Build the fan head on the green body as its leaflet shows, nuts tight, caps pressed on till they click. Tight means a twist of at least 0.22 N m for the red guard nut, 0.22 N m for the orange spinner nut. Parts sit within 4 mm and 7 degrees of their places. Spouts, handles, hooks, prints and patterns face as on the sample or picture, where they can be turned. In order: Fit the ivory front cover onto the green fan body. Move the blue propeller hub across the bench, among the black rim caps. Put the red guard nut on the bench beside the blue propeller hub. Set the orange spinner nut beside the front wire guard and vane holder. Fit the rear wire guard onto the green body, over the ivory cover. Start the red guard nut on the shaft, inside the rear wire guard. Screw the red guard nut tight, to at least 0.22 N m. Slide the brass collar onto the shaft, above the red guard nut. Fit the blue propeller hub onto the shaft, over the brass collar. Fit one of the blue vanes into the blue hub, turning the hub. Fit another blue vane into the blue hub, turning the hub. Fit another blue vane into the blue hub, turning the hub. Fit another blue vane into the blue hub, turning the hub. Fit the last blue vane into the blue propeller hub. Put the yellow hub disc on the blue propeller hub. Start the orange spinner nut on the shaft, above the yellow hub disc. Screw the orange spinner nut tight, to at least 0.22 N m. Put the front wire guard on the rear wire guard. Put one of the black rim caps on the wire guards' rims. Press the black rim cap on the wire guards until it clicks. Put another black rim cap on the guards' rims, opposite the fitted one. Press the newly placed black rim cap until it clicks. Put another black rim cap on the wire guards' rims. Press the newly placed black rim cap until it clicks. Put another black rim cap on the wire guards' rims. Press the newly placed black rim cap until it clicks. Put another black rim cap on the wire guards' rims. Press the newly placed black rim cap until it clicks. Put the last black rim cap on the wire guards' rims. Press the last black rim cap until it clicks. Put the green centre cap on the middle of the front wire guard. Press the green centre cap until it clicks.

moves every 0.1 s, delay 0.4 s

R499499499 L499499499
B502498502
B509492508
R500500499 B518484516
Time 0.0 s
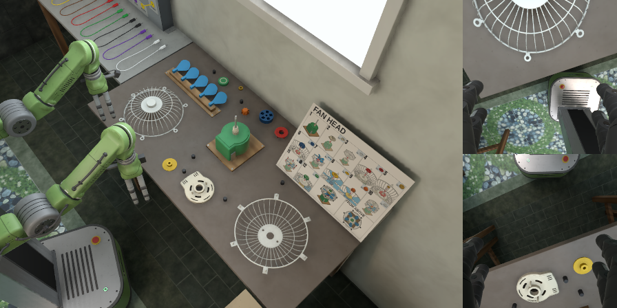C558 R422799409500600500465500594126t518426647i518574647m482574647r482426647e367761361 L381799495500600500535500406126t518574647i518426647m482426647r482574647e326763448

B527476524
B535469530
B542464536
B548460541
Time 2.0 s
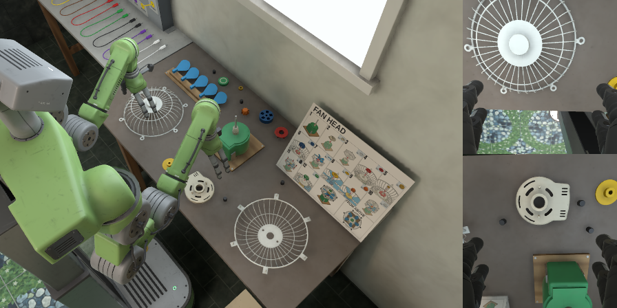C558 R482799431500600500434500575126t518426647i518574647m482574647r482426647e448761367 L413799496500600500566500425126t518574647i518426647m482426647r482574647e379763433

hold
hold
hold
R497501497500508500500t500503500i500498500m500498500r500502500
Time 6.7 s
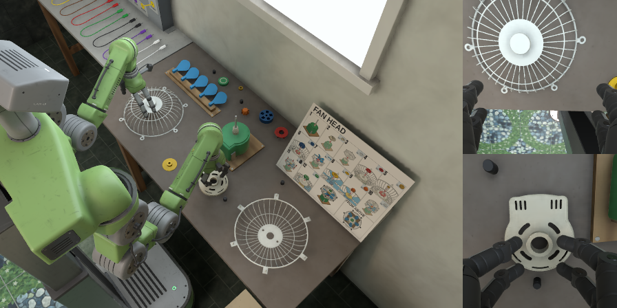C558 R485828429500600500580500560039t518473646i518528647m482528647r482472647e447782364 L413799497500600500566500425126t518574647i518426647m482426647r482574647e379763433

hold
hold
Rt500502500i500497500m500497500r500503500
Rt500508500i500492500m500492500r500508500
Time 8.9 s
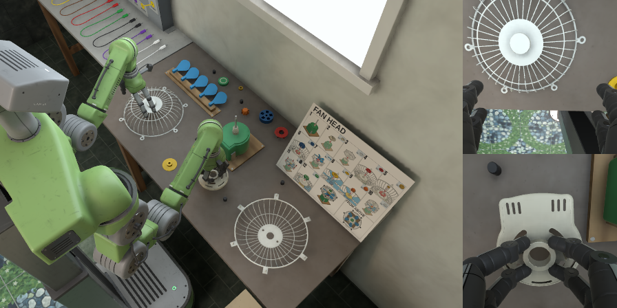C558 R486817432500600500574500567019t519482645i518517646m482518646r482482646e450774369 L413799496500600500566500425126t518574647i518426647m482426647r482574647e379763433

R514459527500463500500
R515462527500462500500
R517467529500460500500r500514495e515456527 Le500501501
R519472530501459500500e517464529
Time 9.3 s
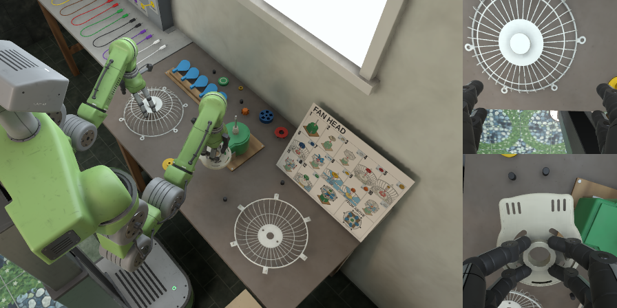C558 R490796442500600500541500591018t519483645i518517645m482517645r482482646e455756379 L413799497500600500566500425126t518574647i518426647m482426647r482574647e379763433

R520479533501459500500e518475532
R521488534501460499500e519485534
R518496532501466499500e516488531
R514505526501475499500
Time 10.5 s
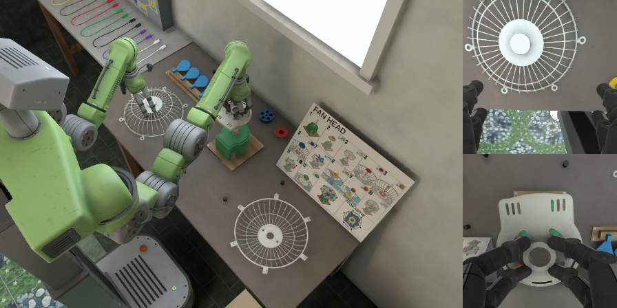C558 R506781471500600499433501574018t519483645i518517645m482517645r482482645e469733405 L413799497500600500566500425126t518574647i518426647m482426647r482574647e379764433

R499509498500501500500
R499518498
R499526498500501500500
R499527498
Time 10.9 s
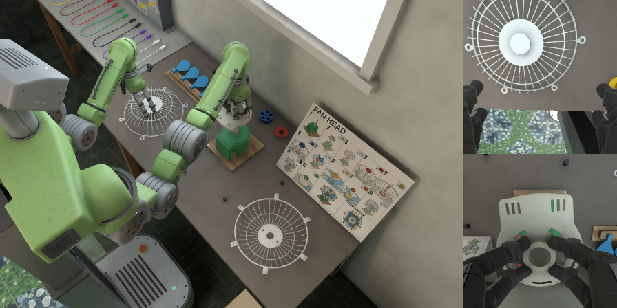C558 R506781471501600500432501574018t519483645i518517645m482517645r482482645e469734405 L413799497500600500566500425126t518574647i518426647m482426647r482574647e379764433

R499529498
R500526498
R500520498
R500512498
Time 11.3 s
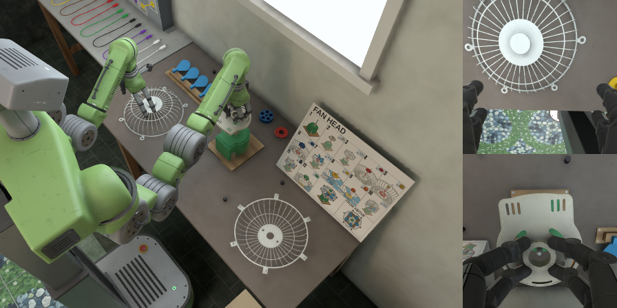C558 R506790471501600499433501575018t519483645i518517645m482517645r482482645e469740404 L413799497500600500566500425126t518574647i518426647m482426647r482574647e379764433

hold
hold
hold
hold
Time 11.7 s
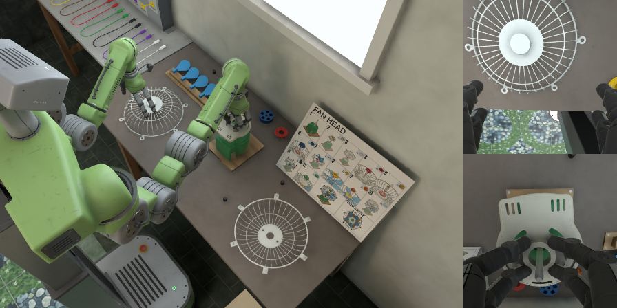C558 R506799471501600499433501575018t519483645i518517645m482517645r482482645e469746404 L413799497500600500566500425126t518574647i518426647m482426647r482574647e379764433

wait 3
R499500498
R499503498
R499505498500500501500
R500505498
R500505498
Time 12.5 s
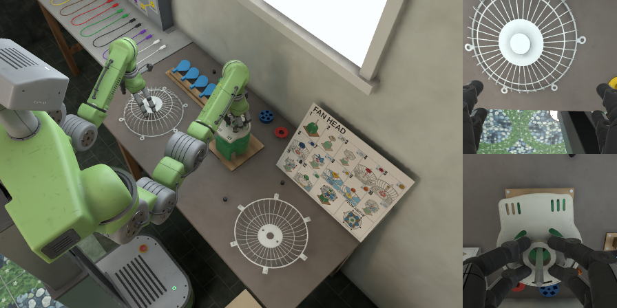C558 R506800471501600499433501575018t519483645i518517645m482517645r482482645e469746404 L413799497500600500566500425126t518574647i518426647m482426647r482574647e379764433

R500505498
R500505498
R500505499
R499505499
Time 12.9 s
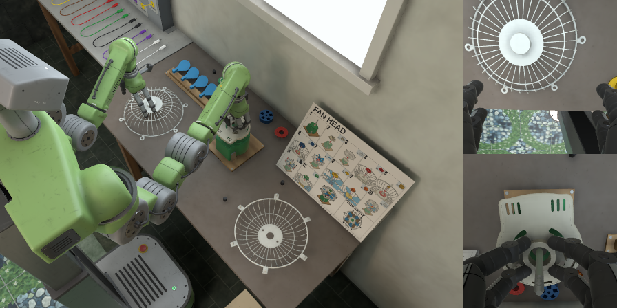C558 R506802471500600499433500575018t519483645i518517645m482517645r482482645e469747404 L413799497500600500566500425126t518574647i518426647m482426647r482574647e379764433

R499505498
R500505498
R500505498
R500505499
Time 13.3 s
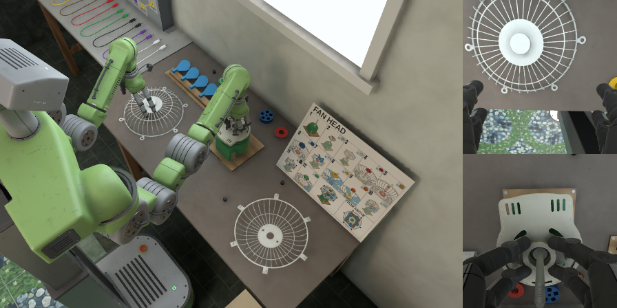C558 R506805471500600499433500575018t519483645i518517645m482517645r482482645e469749404 L413799497500600500566500425126t518574647i518426647m482426647r482574647e379764433

R499505498
R499505498
R500505499
R500505499
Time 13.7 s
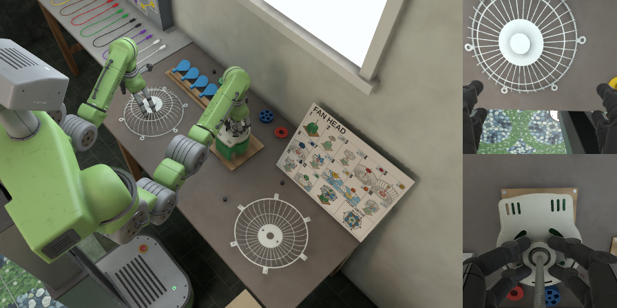C558 R506807471500600499433500575018t519483645i518517645m482517645r482482645e469750403 L413799497500600500566500425126t518574647i518426647m482426647r482574647e379764433

R500497498t499505499i501492498m501493498r501509497
Ri501492498m501493498r501509497
Ri501492497m501492498r501510497
Ri501491497m501492498r501510497
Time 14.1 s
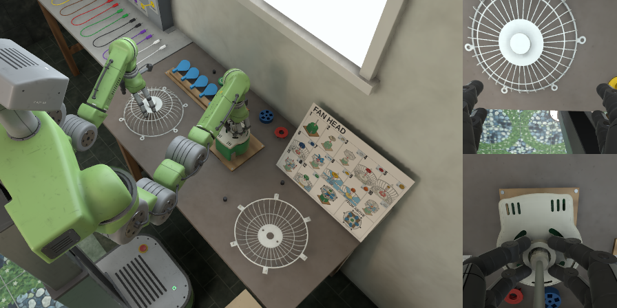C558 R506809471500600499433500575018t519483645i518517645m482517645r482482645e469751403 L413799497500600500566500425126t518574647i518426647m482426647r482574647e379764433

Rt500505498i501491497m501491497r501510497
hold
R499500499
R498502498
R498503498501500500500
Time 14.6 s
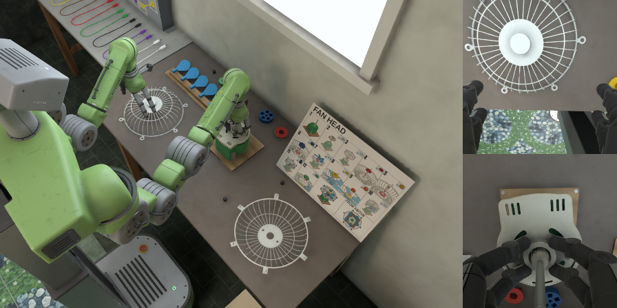C558 R506808471500600499433500575019t519483646i518517646m482518646r482482646e469751403 L413799497500600500566500425126t518574647i518426647m482426647r482574647e379764433

R498505497
R499505497t499507497i501489495m501489496r501512495
Rt499508497i501487495m501487496r501514495
R498501498i501487495m501486495r501515494
Ri501487495m501486495r501514495
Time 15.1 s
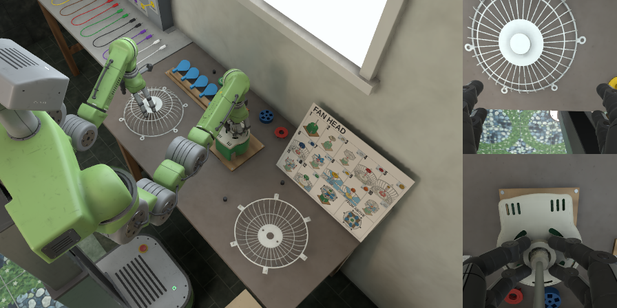C558 R506809471500600500433500575019t519483646i518517646m482518646r482482646e468752403 L413799497500600500566500425126t518574647i518426647m482426647r482574647e379764433

Ri501487495m501487495r501514495
R499499498i501487495m501487495r501514495
hold
hold
hold
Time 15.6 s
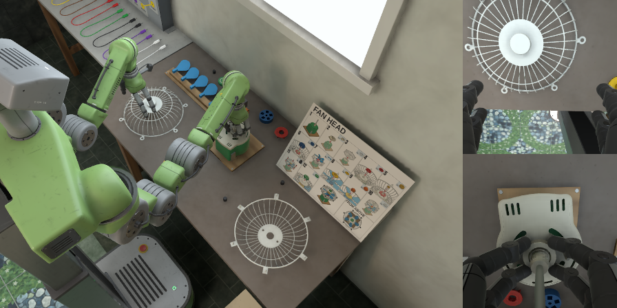C558 R506810471500600500433500575018t518483645i518517645m482517646r482482646e468753403 L413799497500600500566500425126t518574647i518426647m482426647r482574647e379764433

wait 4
Ri501488496m501488496r501513495
Rt500503499i500495498m500495498r500506498
Rt500499500i500501500m500501500r500499500
Rt500499500
Rt500499500i500501500m500501500r500499500
Rt500498500i500502500m500502500r500498500
Rt500496500i500504500m500504500r500497500
R500499498t500488500i500511500m500511500r500489500
Rt500484500i500516500m500516500r500482500
Rt500485501i500517501m500516501r500478500
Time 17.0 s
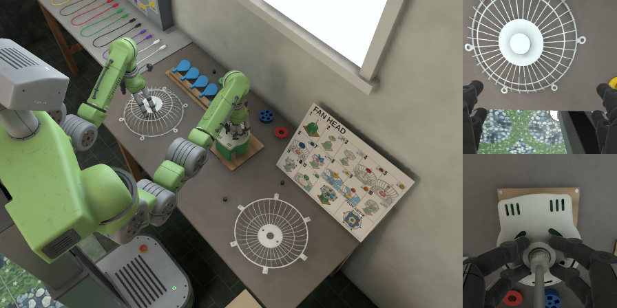C558 R506810471500600500433500575022t519481646i518519646m482520646r482480646e468753403 L413799497500600500566500425126t518574647i518426647m482426647r482574647e379764433

Rr500489500
Rm500505500r500497500
Rm500503500
R499497499t500499500
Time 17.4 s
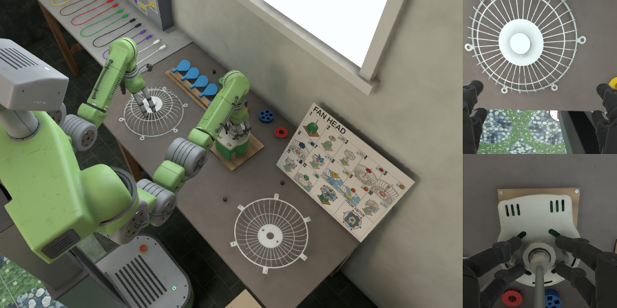C558 R506810471500600500433500575049t519466646i518531646m482532646r482466646e468752403 L413799497500600500566500425126t518574647i518426647m482426647r482574647e379764433

R499492499
R499485498
R498480497
R491481491
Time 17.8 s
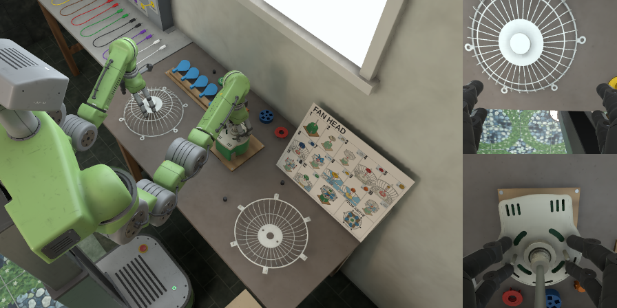C558 R506810471500600500433500575063t519460647i518539647m482540647r482459646e468752403 L413799497500600500566500425126t518574647i518426647m482426647r482574647e379764433

R483485483
R472489470500500499500
R464490459
R466491455501500499500
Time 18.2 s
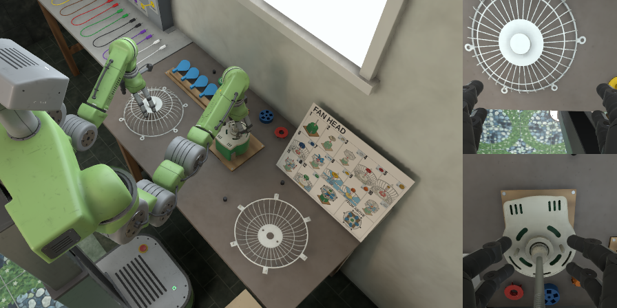C558 R504803470500600500433500575064t519460647i518540647m482540647r482459646e467751402 L413799497500600500566500425126t518574647i518426647m482426647r482574647e379764433

R475492458501500499500
R492494470501500499500
R509497485500500499500
R520499498500501499500
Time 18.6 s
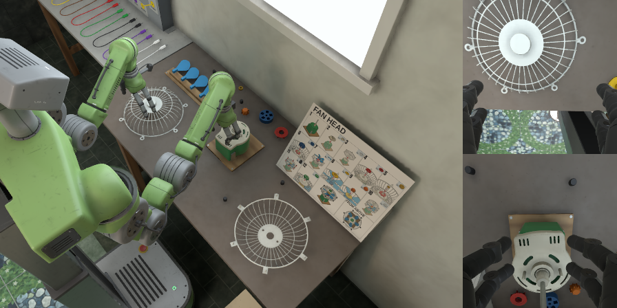C558 R492799456502600502433500575064t519460647i518540647m482540647r482459646e458758388 L413799497500600500566500425126t518574647i518426647m482426647r482574647e379763433

R522501506500500499500
R515500506
R506499502
R500499499
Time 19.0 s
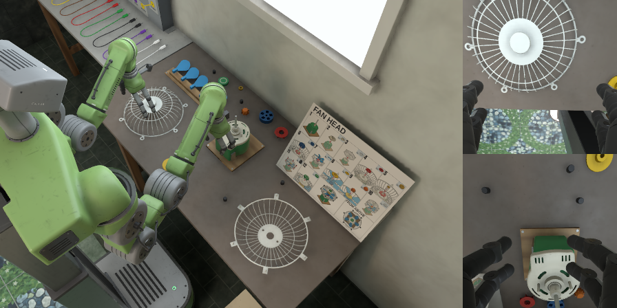C558 R493798448504600504434500575064t519460647i518540647m482540647r482459646e456759381 L413799496500600500566500425126t518574647i518426647m482426647r482574647e379764433

hold
hold
B504502500
B513506500
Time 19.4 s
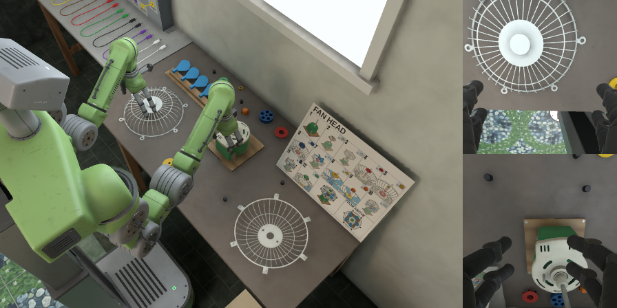C558 R497798450504600504433500575064t519460647i518540647m482540647r482459646e458759384 L413799497500600500566500425126t518574647i518426647m482426647r482574647e379764433

B526512500
B537518500
B545523500
B550525500
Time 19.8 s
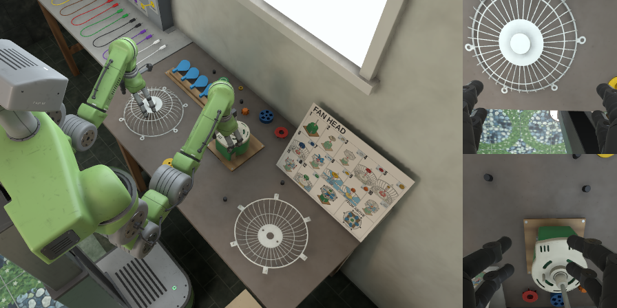C558 R498798451505600504433500575064t519460647i518540647m482540647r482459646e459759386 L414798498500600500566500425126t518574647i518426647m482426647r482574647e380764435

B551525500
B549524500
B543521500
B535517500
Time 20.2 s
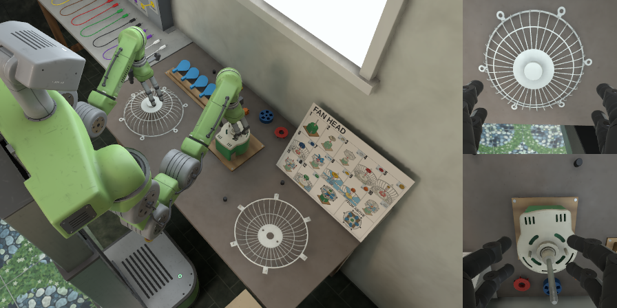C558 R505798470504600504433500575064t519460647i518540647m482540647r482459646e467759403 L422799516500600500566500425126t518574647i518426647m482426647r482574647e387764453

B523511500
B511505500
hold
hold
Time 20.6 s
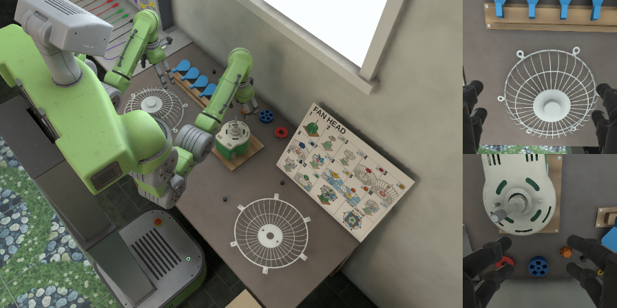C558 R513799489504600503433500575064t519460647i518540647m482540647r482459646e474759422 L430799536500600500566500425126t518574647i518426647m482426647r482574647e395763471

hold
hold
hold
hold
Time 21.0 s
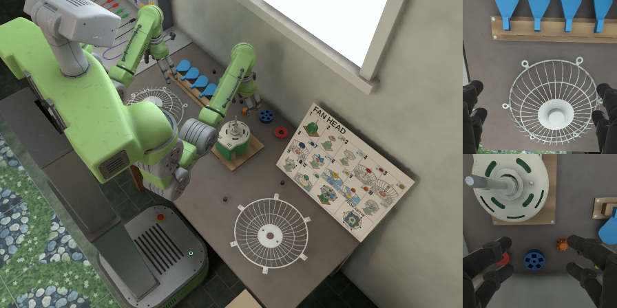C558 R514798491504600504433500575064t519460647i518540647m482540647r482459646e475759424 L430799537500600500566500425126t518574647i518426647m482426647r482574647e396763474

hold
hold
hold
hold
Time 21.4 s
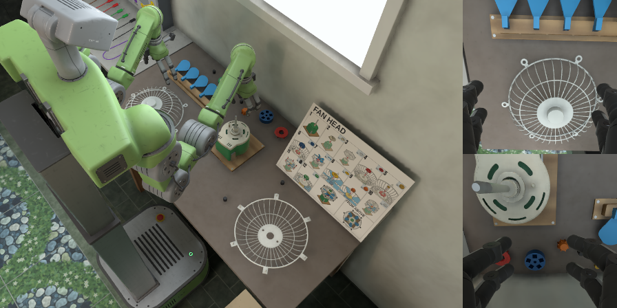C558 R514798492504600503433500575064t519460647i518540647m482540647r482459646e476759425 L431799538500600500566500425126t518574647i518426647m482426647r482574647e396764474

R507504504
R516509510
R527515516501500499500
R535520520
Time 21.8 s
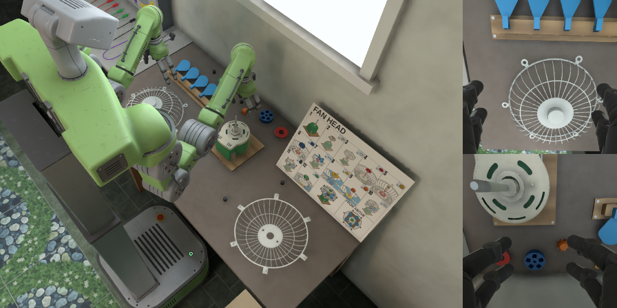C558 R514798491504600504433500575064t519460647i518540647m482540647r482459646e475759425 L430799537500600500566500425126t518574647i518426647m482426647r482574647e396764474

R539526522502500499500
R538531522502500498500
R530536517
R520536512
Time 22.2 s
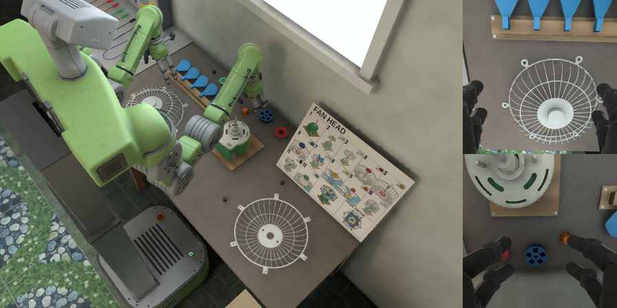C558 R524804498505600504433500575064t519460647i518540647m482540647r482459646e482759431 L431799538500600500566500425126t518574647i518426647m482426647r482574647e396764474

R510530505502501499500
R503520502
R500510499502500499500
hold
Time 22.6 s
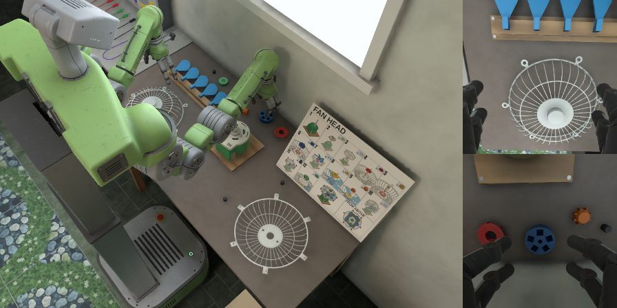C558 R537818505505600504433501574064t519460647i518540647m482540647r482459646e490759438 L431799538500600500566500425126t518574647i518426647m482426647r482574647e396764474

hold
hold
hold
hold
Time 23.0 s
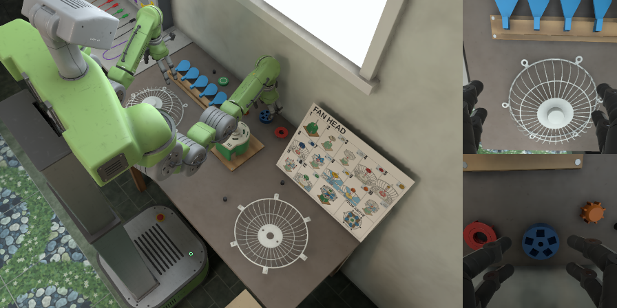C558 R538824506506600506434500575064t519460647i518540647m482540647r482459646e490761438 L431799538500600500566500425126t518574647i518426647m482426647r482574647e396764474

R500499500
hold
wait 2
R500509499
R500518501
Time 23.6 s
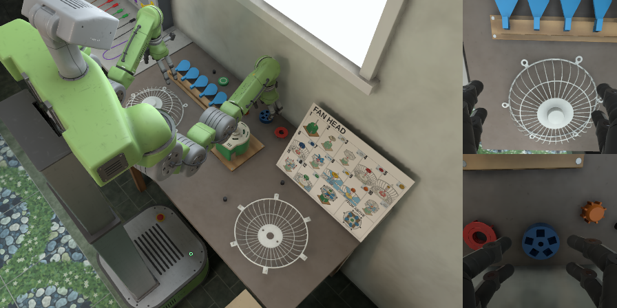C558 R538824506506600506434500575064t519460647i518540647m482540647r482459646e490761438 L431799538500600500566500425126t518574647i518426647m482426647r482574647e396764474

R500524501
R501522501
R501519500
R501513500
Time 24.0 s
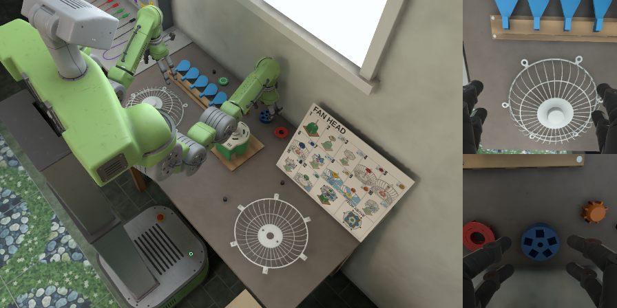C558 R538828506506600506434500575064t519460647i518540647m482540647r482459646e490761439 L431799538500600500566500425126t518574647i518426647m482426647r482574647e396764474

R500506499
hold
hold
Rt500503500i500497500m500497500r500503501
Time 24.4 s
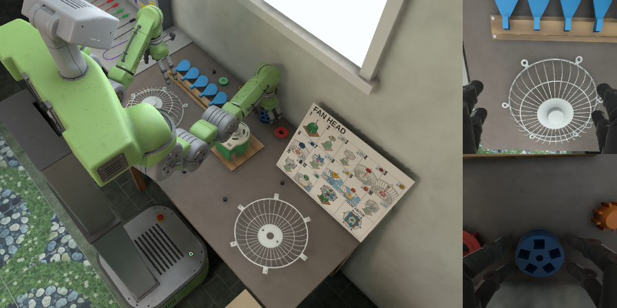C558 R538836507506600506434500575064t519460647i518540647m482540647r482459646e491762440 L431799538500600500566500425126t518574647i518426647m482426647r482574647e396764474

Rt500509500i500492500m500492500r500509501
Rt500501500i500498500m500498500r500502500
Rt500505499i500492499m500492499r500508499
Rt500503500i500497500m500498500r500503500
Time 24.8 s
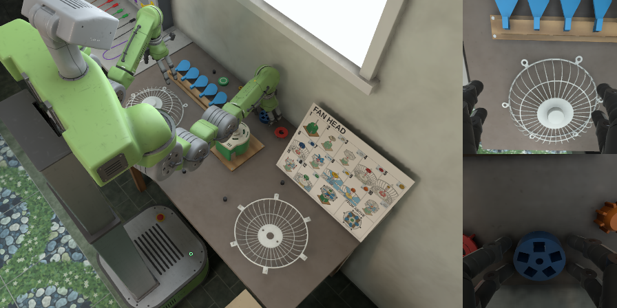C558 R538836507506600506434500575063t519461647i518539647m482540647r482460646e491762440 L431799538500600500566500425126t518574647i518426647m482426647r482574647e396764474

Rt500505500i500495500m500495500r500505500
Rt500501500i500499500m500499500r500501500
Rt500503499i500494499m500494499r500506499
Rt500506499i500489498m500489498r500511498
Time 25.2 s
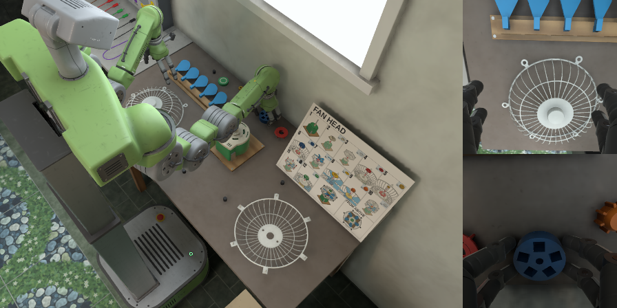C558 R538836507506600506434500575049t519467646i518532646m482533646r482467646e491762440 L431799538500600500566500425126t518574647i518426647m482426647r482574647e396764474

Rt500509498i500486497m500486497r500514497
hold
Ri500488497m500488497
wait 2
R499495498
R498488498
R495477498
R491467499
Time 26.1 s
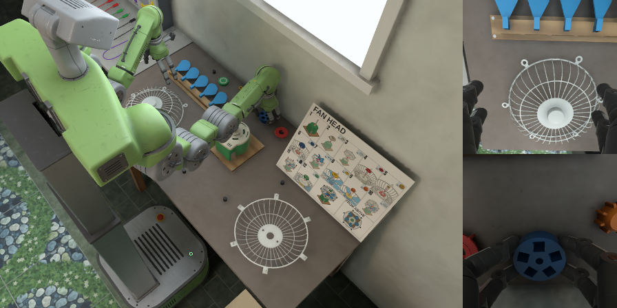C558 R538836507506600506434500575043t519470646i518529646m482530646r482469646e491762440 L431799538500600500566500425126t518574647i518426647m482426647r482574647e396764474

R478457498
R463453497
R449457493500500501500
R442464487
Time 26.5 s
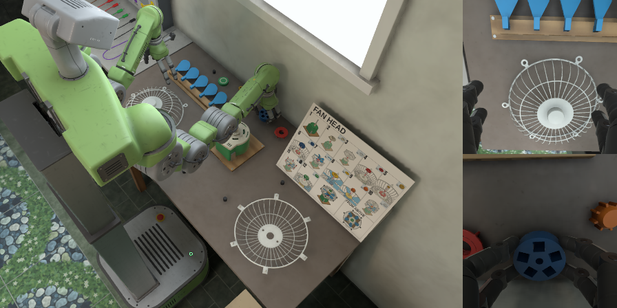C558 R537830507507600506434500575043t519470646i518529646m482530646r482469646e489762439 L431799538500600500566500425126t518574647i518426647m482426647r482574647e396764474

R439473479500500501500
R439479471
R442486462
R446490455
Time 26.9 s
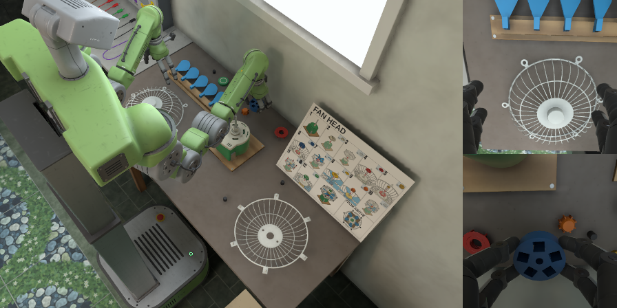C558 R521813506507600507434499575043t519470646i518529646m482530646r482469646e479765433 L431799538500600500566500425126t518574647i518426647m482426647r482574647e396764474

R452496449
R456500444
R463506440
R469512437
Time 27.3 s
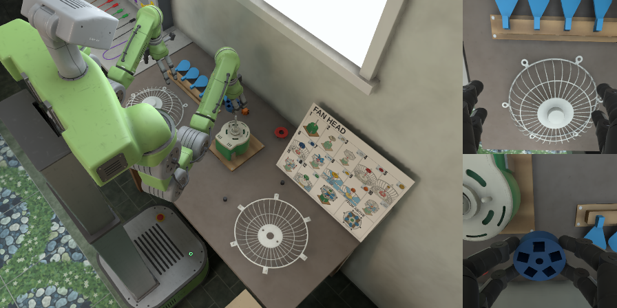C558 R497805494507599508434498575043t519470646i518529646m482530646r482469646e465770418 L430799538500600500566500425126t518574647i518426647m482426647r482574647e396763474

R475518436e481504434
R481524435e482503433
R489530437498500500500
R495536439
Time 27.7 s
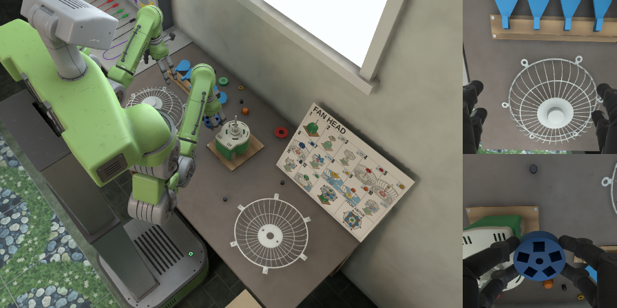C558 R480805471507599508434498575043t519470646i518529646m482530646r482469646e456775395 L430799538500600500566500425126t518574647i518426647m482426647r482574647e396764474

R500540447498500500500e480519452 Le500499500
R503543457e480520463 Le500499500
R503536474e486515479 Le500499500
R502525488e493505490
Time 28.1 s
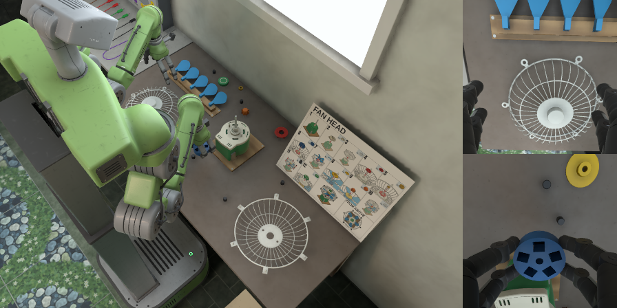C558 R474815446507599508433499575043t519470646i518529646m482530646r482469646e448778368 L431799537500600500566500425126t518574647i518426647m482426647r482574647e396764474

R501514496e498502497
hold
hold
hold
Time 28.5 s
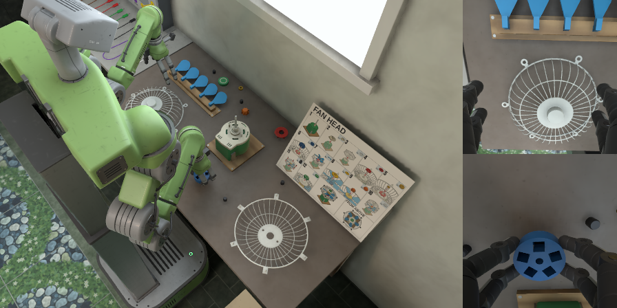C558 R475831431506600507433499575043t519470646i518529646m482530646r482469646e441784357 L431799537500600500566500425126t518574647i518426647m482426647r482574647e396763474

R499500499
R499502499
R500504499
R500505500
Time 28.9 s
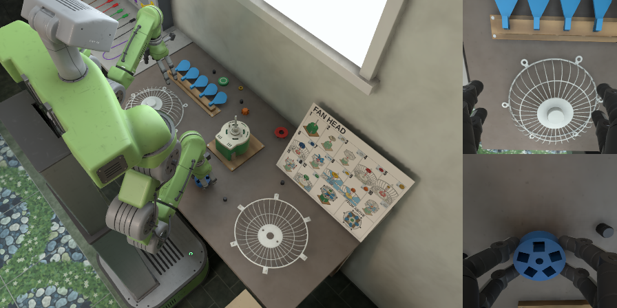C558 R475833430506600506433500575043t519470646i518529646m482530646r482469646e441784357 L431799538500600500566500425126t518574647i518426647m482426647r482574647e396763474

R500505500
R499504500
R499503499
hold
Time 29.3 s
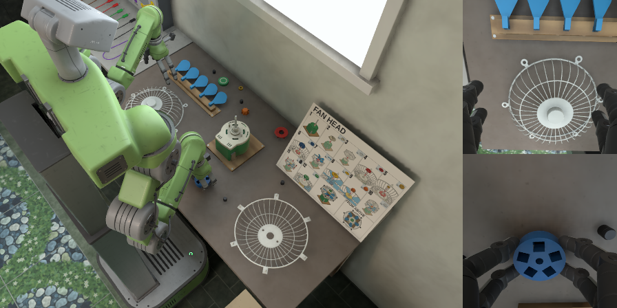C558 R475835430506600506433500575043t519470646i518529646m482530646r482469646e441784357 L431799538500600500566500425126t518574647i518426647m482426647r482574647e396763474

R500500499
hold
hold
Rt500504499i500494499m500494499r500507499
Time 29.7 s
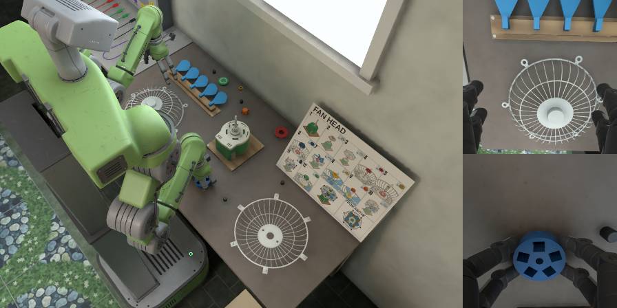C558 R475836430506600506433500575043t519470646i518529646m482530646r482469646e441785356 L431799538500600500566500425126t518574647i518426647m482426647r482574647e396763474

Rt500499500i500499500m500499500r500501500
Ri500501500m500501500r500499500
Rt500499500i500502500m500501500r500499500
Rt500498500i500502500m500502500r500498500
Rt500497500i500503500m500503500r500497500
Rt500494500i500506500m500506500r500495500
Rm500505500
Rt500497500
hold
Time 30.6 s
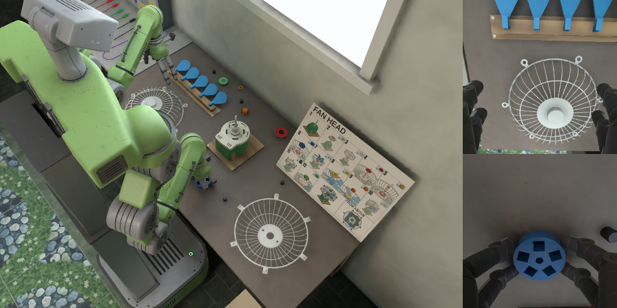C558 R475836430506600506433500575050t519467646i518532647m482533646r482466647e441785356 L431799538500600500566500425126t518574647i518426647m482426647r482574647e396763474

R500497499
R500493499
R499484500
R499473501
R502461507499501500500
